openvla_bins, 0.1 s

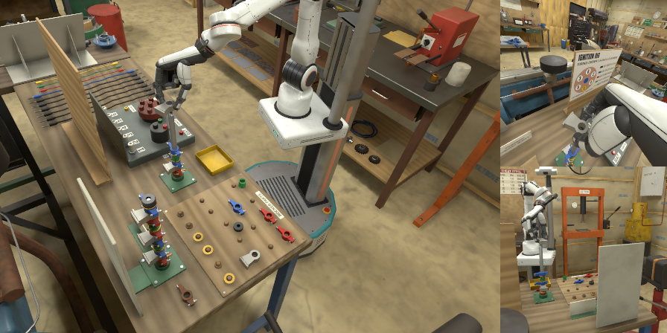R -256 -205 1075, -22 90 39, -93 -31 20, 14, tips 21 42 176, 21 91 178, 9 64 88, -15 61 80, -31 60 72. Base. Camera 983, 8 -70 -71

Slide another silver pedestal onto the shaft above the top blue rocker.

128 132 132 126 127 127 1 128 128 128 128 128 128 128 128 128 128 128 128 128 128 128 128 128 128
